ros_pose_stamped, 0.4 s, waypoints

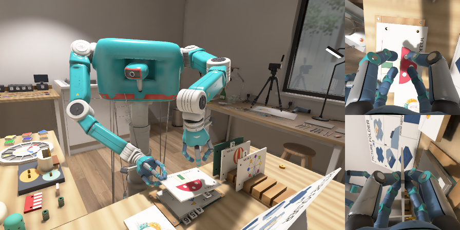R 535 62 78, 86 51 -3, -34 53 -78, 4, tips 0 -8 122, 9 0 122, 0 9 122, -8 0 122. L 541 182 155, -14 23 -96, 26 95 19, 26, tips 0 20 123, 19 0 123, 0 -20 123, -20 0 123. Base. Camera 1086 -28 477, -94 20 -29, 19 98 5
right_pose: {position: {x: 0.5351, y: 0.0616, z: 0.0784}, orientation: {x: -0.471, y: 0.543, z: -0.124, w: 0.684}}
right_gripper: {position: 0.0039}
right_thumb: {thumb_x: 0.0000, thumb_y: -0.0082, thumb_z: 0.1219}
right_index: {index_x: 0.0091, index_y: 0.0000, index_z: 0.1219}
right_middle: {middle_x: 0.0000, middle_y: 0.0092, middle_z: 0.1224}
right_ring: {ring_x: -0.0085, ring_y: 0.0000, ring_z: 0.1225}
left_pose: {position: {x: 0.5410, y: 0.1822, z: 0.1553}, orientation: {x: -0.122, y: -0.984, z: -0.105, w: 0.082}}
left_gripper: {position: 0.0263}
left_thumb: {thumb_x: 0.0000, thumb_y: 0.0196, thumb_z: 0.1229}
left_index: {index_x: 0.0194, index_y: 0.0000, index_z: 0.1231}
left_middle: {middle_x: 0.0000, middle_y: -0.0201, middle_z: 0.1230}
left_ring: {ring_x: -0.0201, ring_y: 0.0000, ring_z: 0.1235}
base: {forward: 0.0000, left: 0.0000, turn_left: 0.000}

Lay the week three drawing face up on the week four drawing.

right_pose: {position: {x: 0.5351, y: 0.0616, z: 0.0704}, orientation: {x: -0.467, y: 0.543, z: -0.121, w: 0.687}}
right_gripper: {position: 0.0000}
right_thumb: {thumb_x: 0.0000, thumb_y: 0.0126, thumb_z: 0.1071}
right_index: {index_x: -0.0199, index_y: 0.0010, index_z: 0.0969}
right_middle: {middle_x: 0.0000, middle_y: -0.0218, middle_z: 0.0954}
right_ring: {ring_x: 0.0215, ring_y: 0.0010, ring_z: 0.0975}
left_pose: {position: {x: 0.5414, y: 0.1816, z: 0.1560}, orientation: {x: -0.120, y: -0.984, z: -0.105, w: 0.082}}
left_gripper: {position: 0.0253}
left_thumb: {thumb_x: 0.0000, thumb_y: 0.0195, thumb_z: 0.1229}
left_index: {index_x: 0.0200, index_y: 0.0000, index_z: 0.1232}
left_middle: {middle_x: 0.0000, middle_y: -0.0198, middle_z: 0.1231}
left_ring: {ring_x: -0.0196, ring_y: 0.0000, ring_z: 0.1230}
base: {forward: 0.0002, left: 0.0000, turn_left: 0.000}
